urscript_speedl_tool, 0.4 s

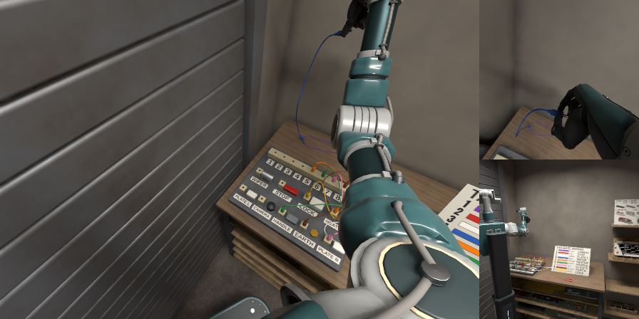R 295 244 634, -16 98 12, 57 -1 82, 2, tips 18 34 106, 18 57 108, 7 45 62, -11 43 55, -22 42 51. Base. Head -25 52. Camera 1593, 0 79 61, 100 0 0

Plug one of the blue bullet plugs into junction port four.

speedl(in_tool([-0.091, -0.003, 0.006, -0.01, 0.03, 0.04]), a=5)
rq_move(254)
set_thumb([0.000, 0.000, 0.000])
set_index([0.000, 0.000, 0.000])
set_middle([0.000, 0.000, 0.000])
set_ring([0.000, 0.000, 0.000])
set_little([0.000, 0.000, 0.000])
set_base([0.000, 0.000, 0.000])
set_head([0.00, 0.00])
